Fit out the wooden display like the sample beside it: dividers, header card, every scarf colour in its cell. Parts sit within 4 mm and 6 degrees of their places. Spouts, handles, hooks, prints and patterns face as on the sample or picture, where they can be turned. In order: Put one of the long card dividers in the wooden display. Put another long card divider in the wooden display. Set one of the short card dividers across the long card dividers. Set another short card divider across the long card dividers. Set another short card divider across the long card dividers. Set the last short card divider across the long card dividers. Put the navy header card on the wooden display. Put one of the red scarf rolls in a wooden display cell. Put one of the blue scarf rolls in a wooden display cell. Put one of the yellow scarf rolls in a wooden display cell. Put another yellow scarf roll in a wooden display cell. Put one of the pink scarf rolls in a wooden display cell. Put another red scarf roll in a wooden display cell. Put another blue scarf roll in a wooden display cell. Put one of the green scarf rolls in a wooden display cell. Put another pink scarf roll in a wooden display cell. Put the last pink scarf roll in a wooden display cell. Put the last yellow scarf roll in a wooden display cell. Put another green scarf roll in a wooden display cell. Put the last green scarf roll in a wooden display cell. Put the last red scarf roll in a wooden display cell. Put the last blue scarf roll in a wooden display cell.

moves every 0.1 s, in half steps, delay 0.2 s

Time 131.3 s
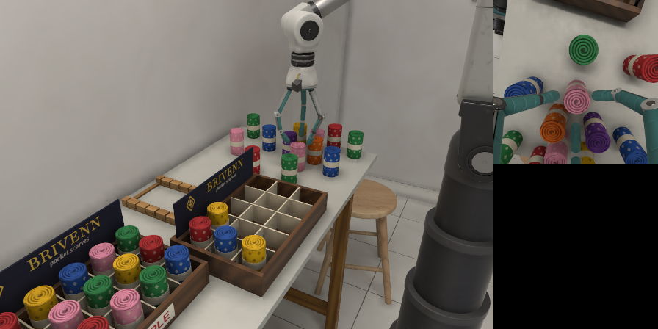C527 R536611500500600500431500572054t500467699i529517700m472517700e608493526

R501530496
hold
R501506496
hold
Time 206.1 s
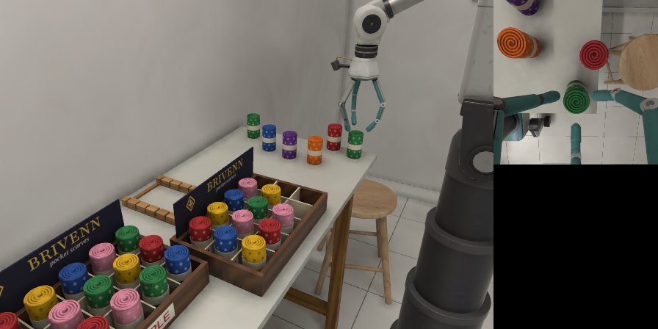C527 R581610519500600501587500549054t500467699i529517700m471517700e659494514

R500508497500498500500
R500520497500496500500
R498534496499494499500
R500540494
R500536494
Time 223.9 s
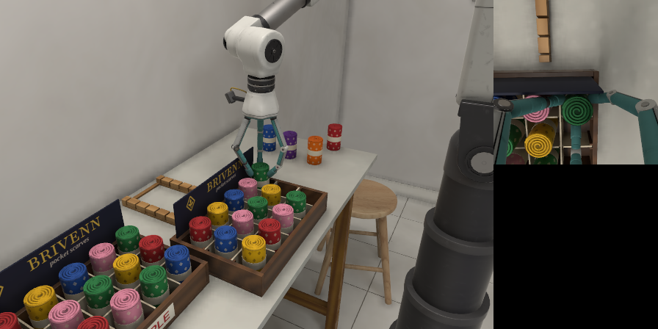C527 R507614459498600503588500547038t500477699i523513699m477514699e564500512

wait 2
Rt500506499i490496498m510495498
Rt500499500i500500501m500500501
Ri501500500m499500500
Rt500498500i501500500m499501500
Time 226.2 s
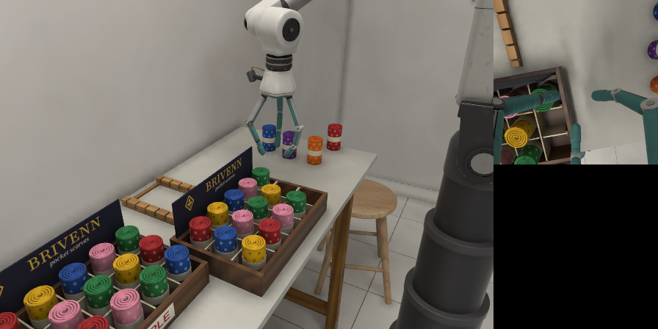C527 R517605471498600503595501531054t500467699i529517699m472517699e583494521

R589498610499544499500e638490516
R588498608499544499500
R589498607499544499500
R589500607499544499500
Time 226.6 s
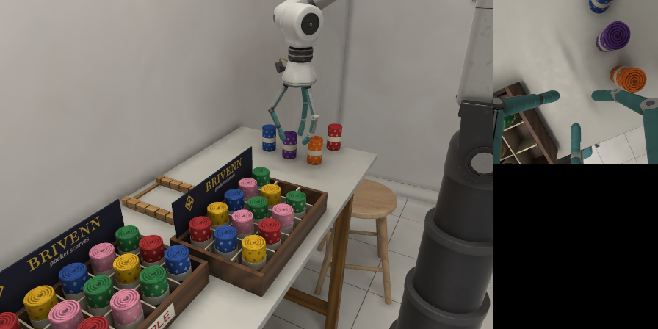C527 R534605492499600502600501503054t500467699i529517699m472517699e606493526

R588500605499542499500
R586502604500542500500
R583504604500542500500
R580508599500540500500
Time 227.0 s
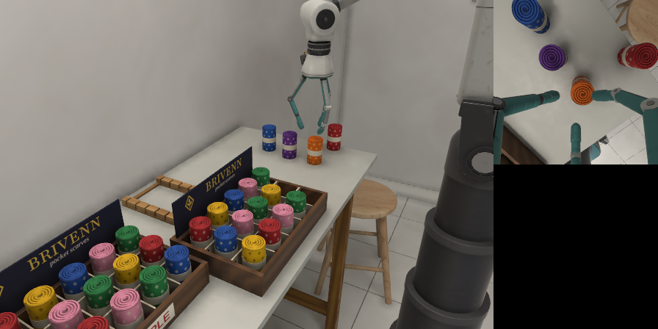C527 R549605510500600501598500478054t500467699i529517699m472517699e627493525

R576512592499538499500
R563518577501530499500
R543520553501522499500
R525518529
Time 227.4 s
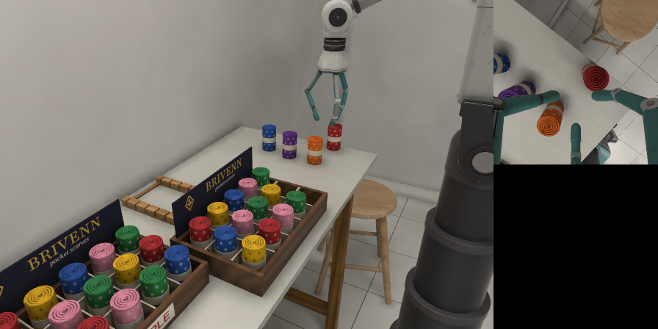C527 R562607527500600500590500456054t500467699i529517699m472517699e642494522

R512510511500506500500
R504502501
hold
hold
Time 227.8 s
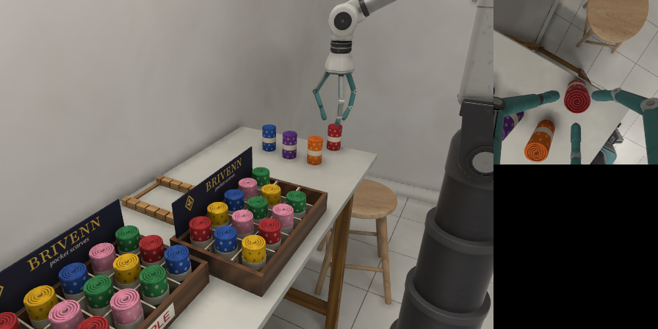C527 R568610535500600500585500447054t500467699i529517699m472517699e645495520

R498504496e494496503
R498512496e487496505
R498526496
R500536497
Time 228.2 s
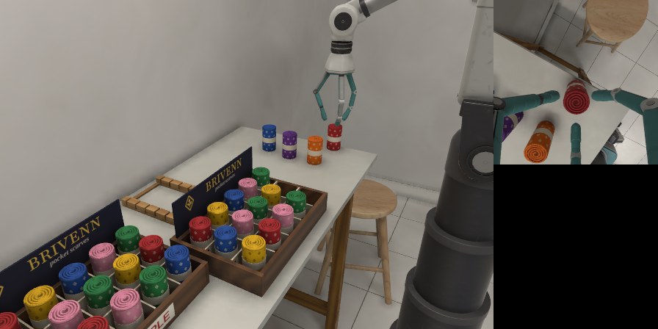C527 R568611535500600500585500447054t500467699i529517699m472517699e645495520

R501536496501498501500
R501528496
R501516496
hold
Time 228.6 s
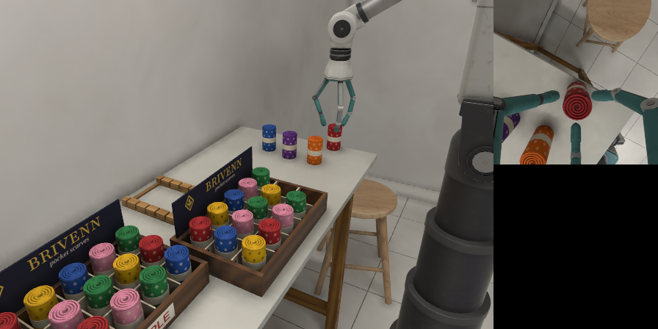C527 R568616535500600500585499447054t500467699i529517699m472517699e642495522

R500500497
hold
hold
Rt500504500i496497500m504498500
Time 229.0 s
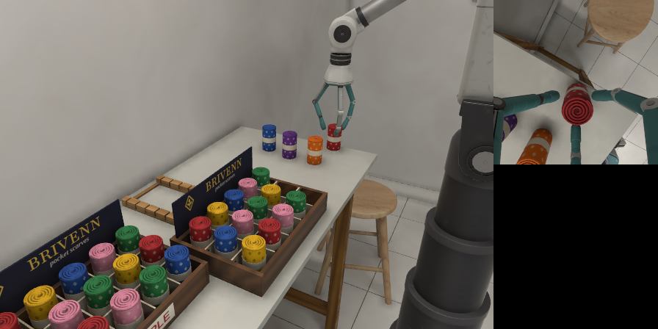C527 R568619535500600500585500448054t500467699i529517699m472517699e641495522

hold
Rt500504500i496497500m504498500
Rt500504500i496498500m504498500
Rt500504500i495498500m503498500
Rt500504500i499500500m499500500
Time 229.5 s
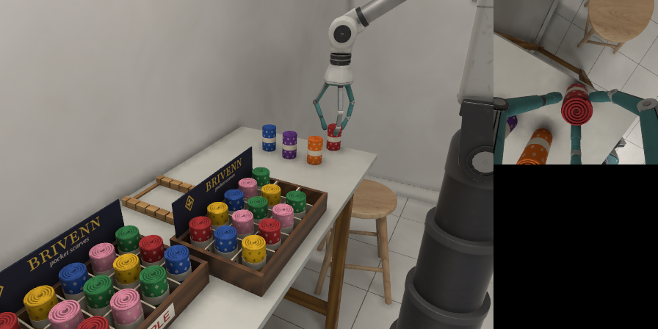C527 R568619535500600500585500448044t500471699i525514700m476514699e641495522

Rt500504500i500501500
Rt500504499i493496498m507496498
Rt500508498i485491496m514492497
Rt500512496i480487493m519489494
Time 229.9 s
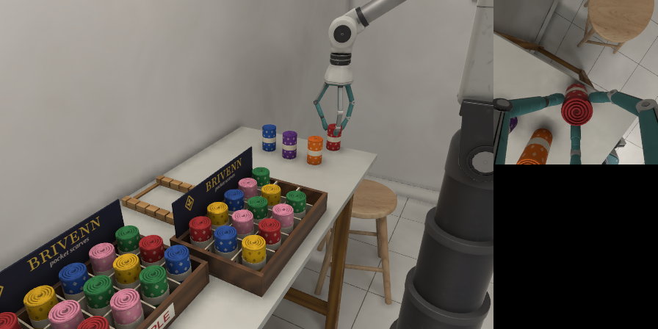C527 R568618535500600500585500448042t500475699i524514700m475514699e641495522

R500490497i481489494m518491495
R500476497
R497452492500496500500
R492424482500486500500i481490494
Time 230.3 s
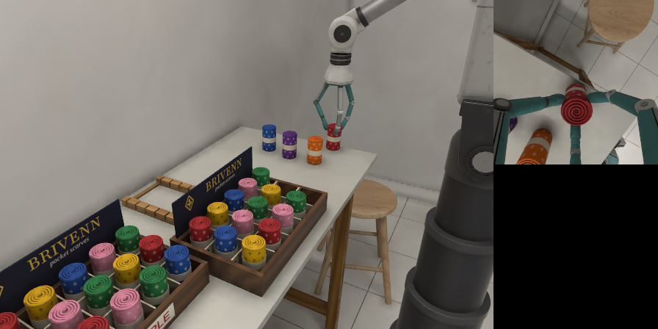C527 R568618535500600500585500448038t500476699i523512699m477513699e641495522

R481406461500464500500
R468402438501438499500
R454416417501416499500
R447436404501404499500
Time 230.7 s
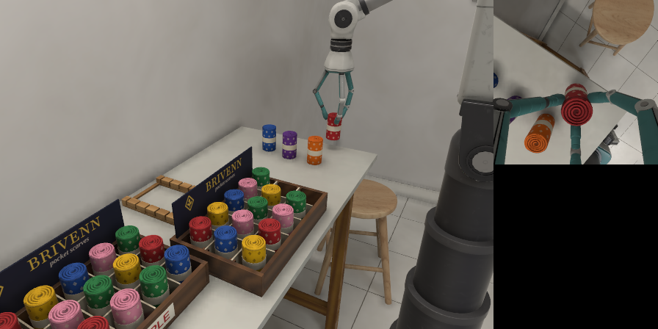C527 R566606532499600500591501458038t500476698i523512699m477513699e645494520

R445456397499400499500
R445470397500398500500e446488518
R445480397499398499500e437486518
R445488397500396500500e427488517
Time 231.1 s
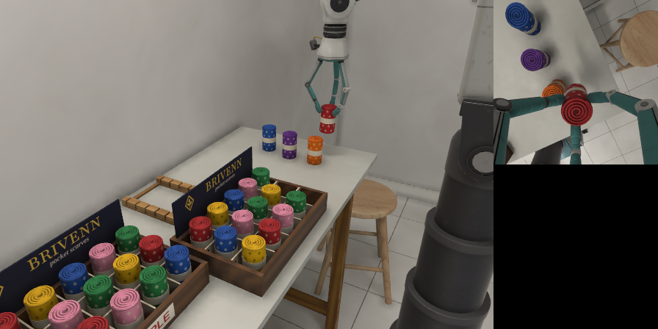C527 R558596517500600501599500510038t500476698i523512699m477513699e642492522

R445494397499398499500e420492513
R446498399499398501500e416494512
R446498399497398500500
R446496399499398501500m518492495
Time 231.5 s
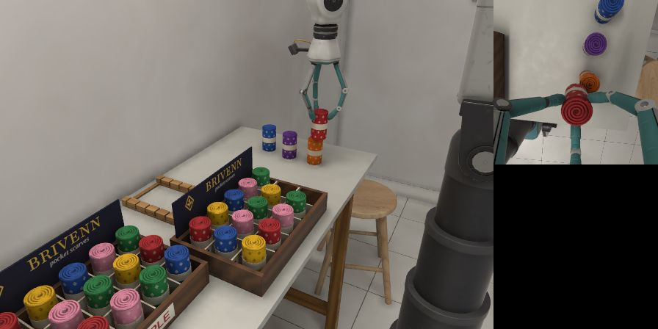C527 R549595502500600501581500558038t500476698i523512699m477513699e629490525

R445498397499396501500
R445498397499398501500
R445500397500398500500e392496490
R445502397500398500500e385496483
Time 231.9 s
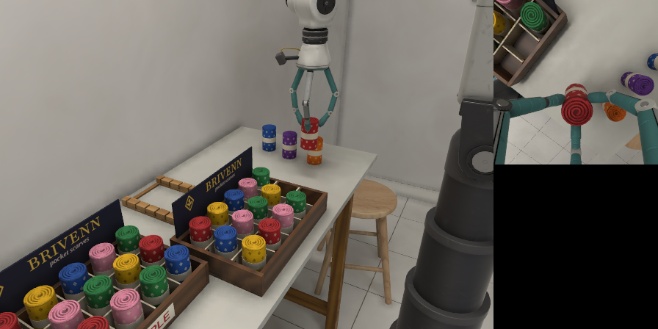C527 R539595484500600500528500596038t500476698i523512699m477514699e612489526

R444506399500396500500e384498478
R444510399499396501500e386502471
R448518403499402501500
R451528409499408501500
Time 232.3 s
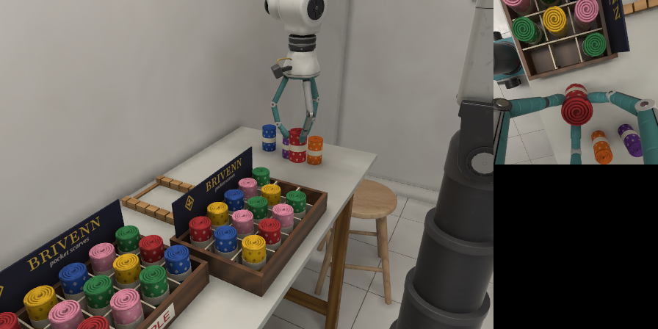C527 R530596467500600500469500595038t500476698i523512699m477514699e591488523

R462536427499426501500
R474536449499450501500
R488528472499474501500
hold
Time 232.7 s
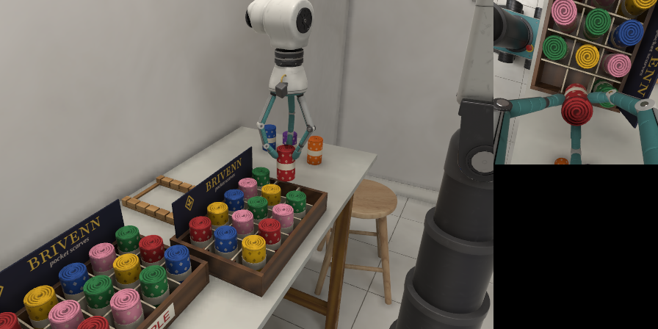C527 R522601453500600499427501568038t500476698i523512699m477514699e573490517

hold
R501500499501500501500
hold
hold
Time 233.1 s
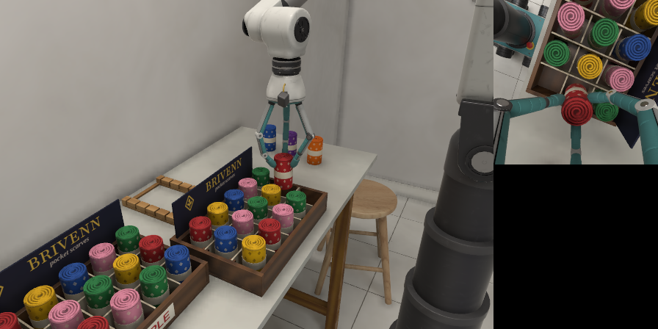C527 R521604451500600499422501563038t500476698i523512699m477514699e570493515

R500510497m519492495
R500526497503502500500
R500550497
R501566496
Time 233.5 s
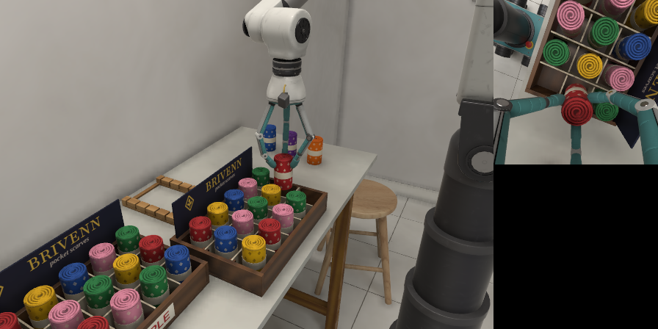C527 R521604451499600499422500563038t500477698i523512699m477514699e569493515

R501564499
R503550497
R501526499
hold
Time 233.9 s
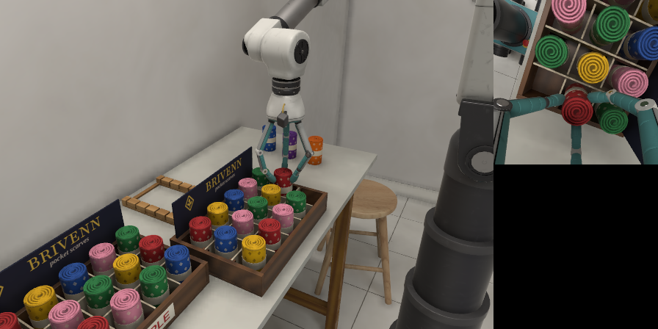C527 R521615451500600500423500563038t500477698i523512699m477514699e567499514

R500502497
Rt501510498i481491494
hold
hold
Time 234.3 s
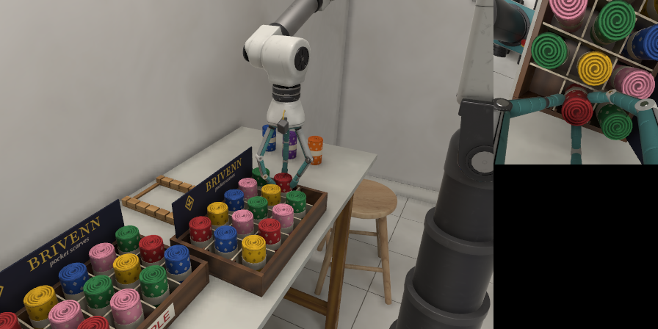C527 R521617451500600500423499563038t500477698i523512699m477514699e567501513

Rt500505499i490495498m509496498
Rt500501500i500500501m500501500
Rt500499500i501501500m499501500
Rt500499500i501501500m499501500
Rt500498499i501501499m499501500
Rt500498500i502501500m498501500
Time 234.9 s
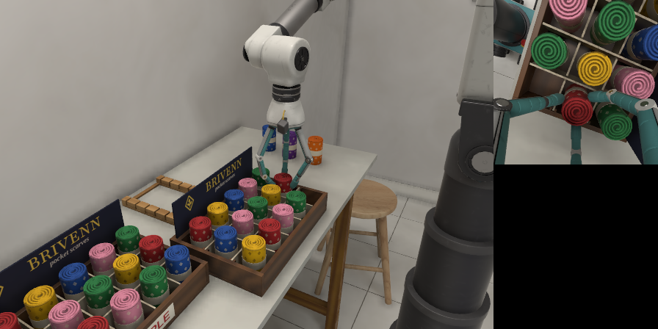C527 R521617451500600500423499563042t500475699i525513700m476515699e567501513

Rt500494500i504503500m496502500
Rt500494501
hold
hold
R500490497
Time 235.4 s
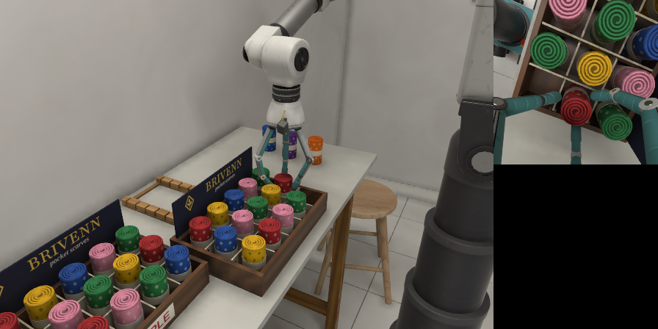C527 R521617451500600500423499563051t500469699i528516700m472517699e567501513

R500478497e503484503
R499454504500502500500e510466509
R495428517500506500500e523452516
R491422546501514499500
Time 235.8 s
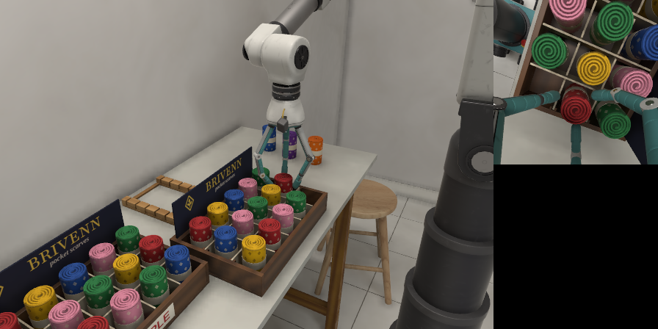C527 R521616451500600500423499563053t500467699i529516700m472517699e567500513

R481436583500524500500
R478462613500534500500
R481482632500540500500
R489492639500542500500
